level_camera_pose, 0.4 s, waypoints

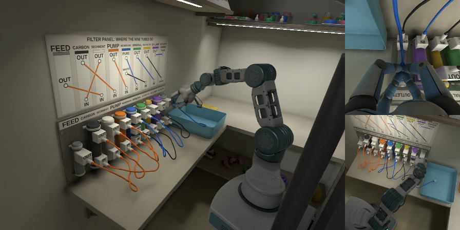R 43 417 1139, -63 69 36, -77 -50 -39, 5, tips 0 -15 155, 14 0 156, 0 8 152, -8 0 152. Base. Camera 1472, 3 40 92, 100 -8 0
R511604535437569536423450461005t500500500i500500500m500500500r500500500 B500500500

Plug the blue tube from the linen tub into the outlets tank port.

R509604535422544545438438452000t500531477i455500457m500463464r537500464
